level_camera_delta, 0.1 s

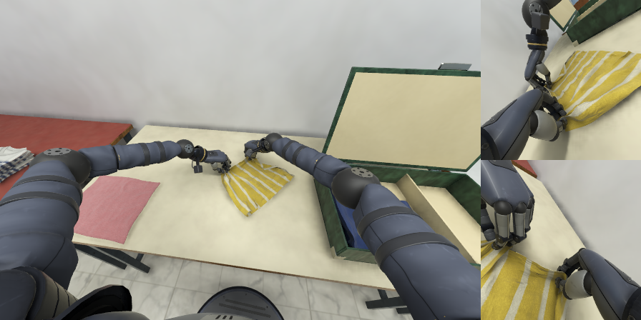R 47 569 579, -6 99 9, -54 -11 83, 0, tips 15 46 122, 21 57 126, 4 55 124, -12 51 122, -28 53 109. L -80 569 494, 15 99 7, -90 17 -41, 1, tips 16 -44 121, 21 -61 125, 4 -59 124, -13 -56 122, -28 -58 109. Base. Head 10 45. Camera 594, 0 71 71, 100 0 0

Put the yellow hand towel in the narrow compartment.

R499501501500500500509t500487502i500505499m500507501r500510500l500508500 L500500500500500500507t499510503i500500501m500497502r500494500l500494500 B500500500
